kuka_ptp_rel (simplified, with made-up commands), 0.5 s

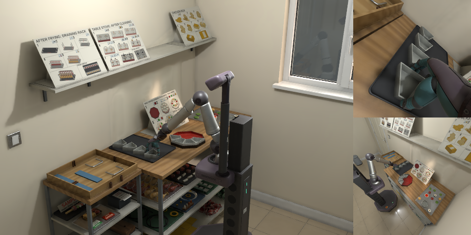R joints -27 21 -13 116 -30 9 44, 522 117 39, 0 1 -100, 100 1 0, 77, tips 15 1 124, 24 93 125, 6 93 125, -10 41 66, -21 39 59. Torso joints 608. Base. Camera -1193 2254 1406, 54 -76 -37, -82 -58 0

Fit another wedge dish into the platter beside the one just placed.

PTP_REL {A1 1.90, A2 -5.10, A3 2.44, A4 -1.47, A5 1.97, A6 7.40, A7 -1.35}
GRIP(60.5)
SET_thumb({thumb_x 0.8, thumb_y 15.0, thumb_z -1.0})
SET_index({index_x -0.6, index_y -9.6, index_z -0.3})
SET_middle({middle_x 0.0, middle_y -9.7, middle_z -1.1})
SET_ring({ring_x 0.0, ring_y 0.0, ring_z -4.0})
SET_little({little_x 0.0, little_y 1.2, little_z -4.6})
